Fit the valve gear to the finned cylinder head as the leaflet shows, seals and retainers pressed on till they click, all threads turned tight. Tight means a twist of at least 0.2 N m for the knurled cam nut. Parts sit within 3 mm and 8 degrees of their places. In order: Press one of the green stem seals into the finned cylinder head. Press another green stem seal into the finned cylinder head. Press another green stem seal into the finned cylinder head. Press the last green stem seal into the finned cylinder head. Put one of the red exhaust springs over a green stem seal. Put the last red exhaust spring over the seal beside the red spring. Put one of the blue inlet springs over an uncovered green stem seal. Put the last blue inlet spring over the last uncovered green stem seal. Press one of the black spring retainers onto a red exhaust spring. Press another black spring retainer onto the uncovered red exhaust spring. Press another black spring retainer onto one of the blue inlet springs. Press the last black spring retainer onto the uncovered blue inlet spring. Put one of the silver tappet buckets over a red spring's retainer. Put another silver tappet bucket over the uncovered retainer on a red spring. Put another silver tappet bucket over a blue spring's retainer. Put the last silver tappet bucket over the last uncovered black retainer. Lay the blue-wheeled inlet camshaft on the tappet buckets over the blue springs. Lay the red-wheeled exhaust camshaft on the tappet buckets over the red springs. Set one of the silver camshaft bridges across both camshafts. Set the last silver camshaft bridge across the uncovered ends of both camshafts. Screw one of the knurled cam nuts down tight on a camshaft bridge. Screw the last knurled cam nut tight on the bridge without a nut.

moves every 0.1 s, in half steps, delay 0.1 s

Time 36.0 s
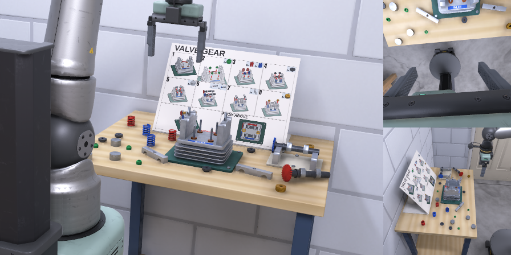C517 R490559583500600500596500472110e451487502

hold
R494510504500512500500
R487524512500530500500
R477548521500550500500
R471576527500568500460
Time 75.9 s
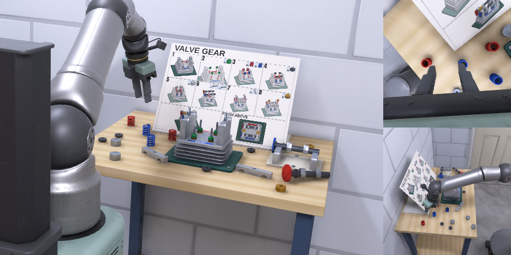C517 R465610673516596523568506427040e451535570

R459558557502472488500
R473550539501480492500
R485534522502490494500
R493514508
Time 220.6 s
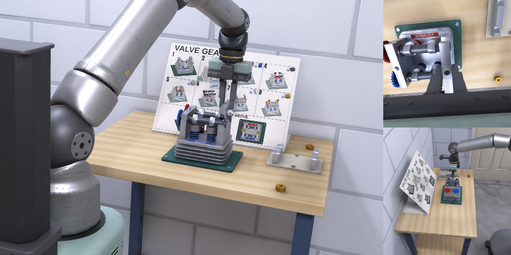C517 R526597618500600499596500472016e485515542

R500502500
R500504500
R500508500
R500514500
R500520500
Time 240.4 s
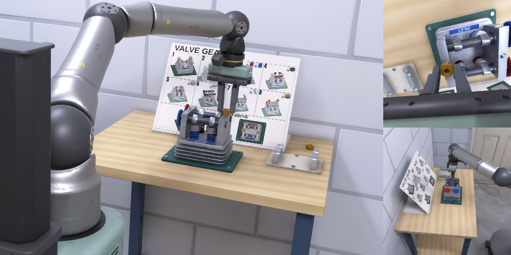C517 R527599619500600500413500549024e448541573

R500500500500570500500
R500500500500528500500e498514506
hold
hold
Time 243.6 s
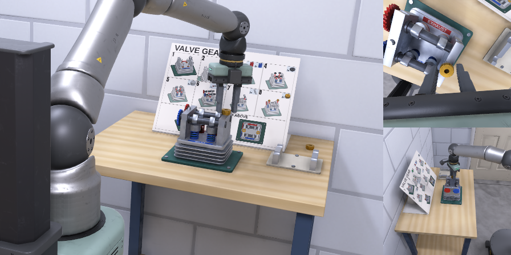C517 R526599619500600500593500537033e460522560

R500500500501394498500e514488486
R500500500501394498500
R500500500500394500500
R503500499500394500500
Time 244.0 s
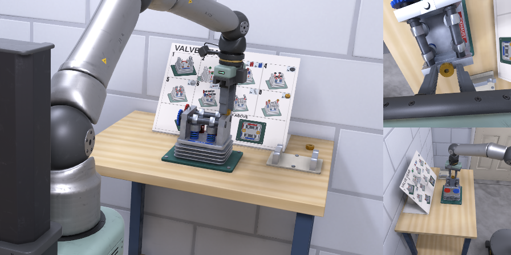C517 R526599619500600500537500593033e464519556

R500500500500394500500e518490487
R497500501500398500500
R499500502500402500500
R501500498500430500500e529492479
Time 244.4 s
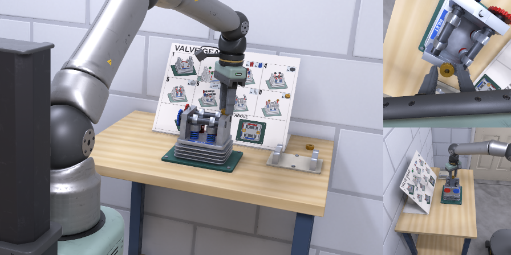C517 R526599619500600500459500591033e469517553

R500498500500468500500
hold
hold
R500502500500502500467
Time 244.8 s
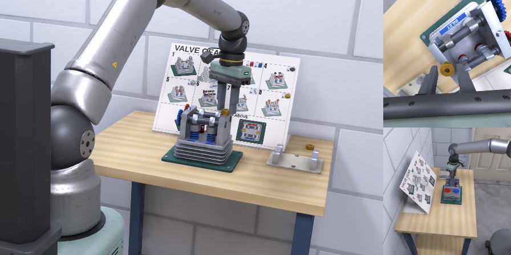C517 R527599619500600500432500573033e472516550

hold
hold
hold
hold
R500500500500528500500e506498496
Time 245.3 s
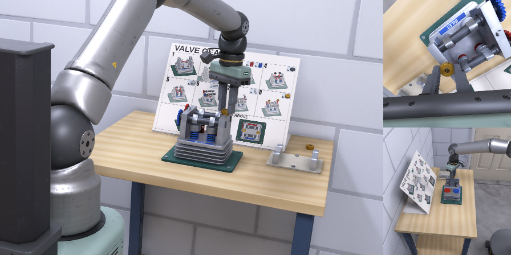C517 R527599619500600500432500573025e472516550

R500500500500572500500
R500500500500598500500
R500500500500604500500
R500500500502606501500
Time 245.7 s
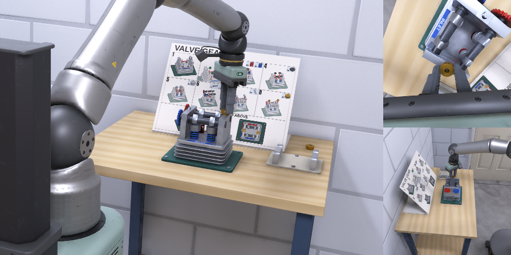C517 R527599618500600500471500596025e472516551

R500500500500606500500
R500500500500606500500
R499500502500606500500e476510519
R499500502500606500500
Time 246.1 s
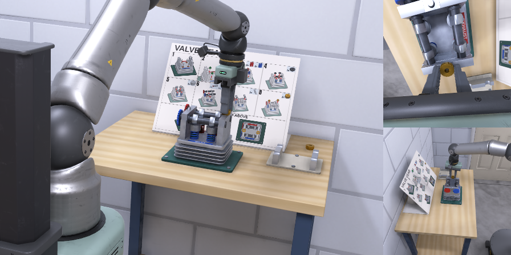C517 R527599618500600500549500587025e468518553

R499500502500606500500
R499500502500606500500
R499500502500606500500e479514518
R499500502500608500500
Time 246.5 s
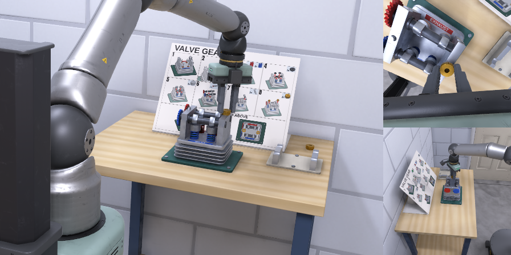C517 R526599618500600499597500524025e464520557

R501500503500606500500
R501500503501606498500
R501500503501606498500e479518516
R501500503500606500500
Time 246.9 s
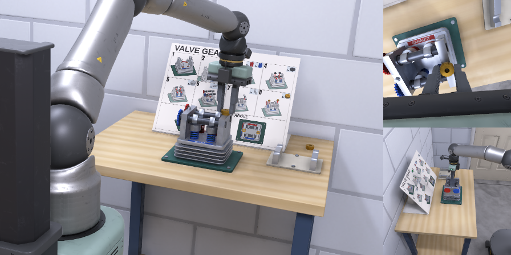C517 R526599618500600500584500446025e460523560

R501500503500606500500
R502500501501606498500e481518516
R502500501501606498500
R502500501500606500500
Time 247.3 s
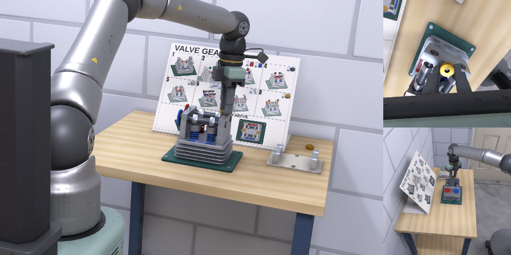C517 R526599618499600500519500402025e456527564

R502500501500606500500
R502500501500606500500e485524518
R502500501500606500500
R502500501498608499500
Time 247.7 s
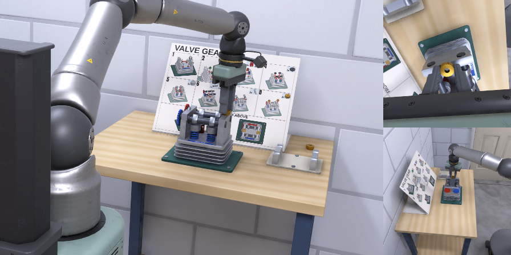C517 R526599619499600501442500419025e453531567

R503500499498606499500
R503500499500606500500e489524513
R501500498500606500500
R501500498498606499500
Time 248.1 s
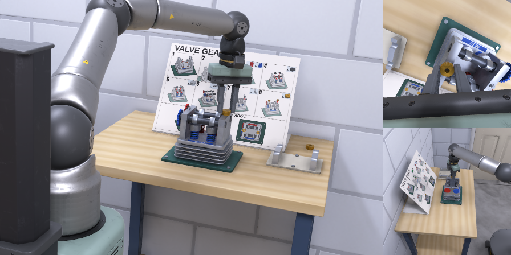C517 R526599619500600501401500486025e450536570

R501500498498606499500e490528515
R501500498500608500500
R500500500500606500500e493532514
R500500500500578500500e493536514
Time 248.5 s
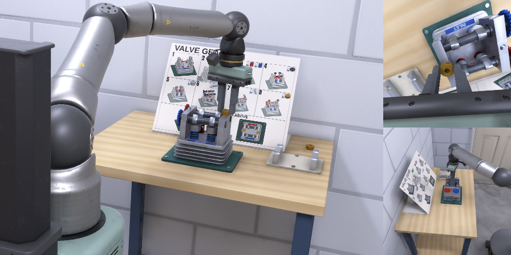C517 R527599619500600500422500563025e448541573

R500500500500534500500
hold
hold
R498500499500500500510
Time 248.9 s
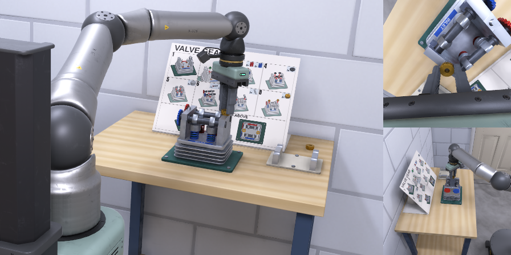C517 R527599619500600500448500586025e447545575

R498500499500500500509
hold
hold
R502500501500490500500
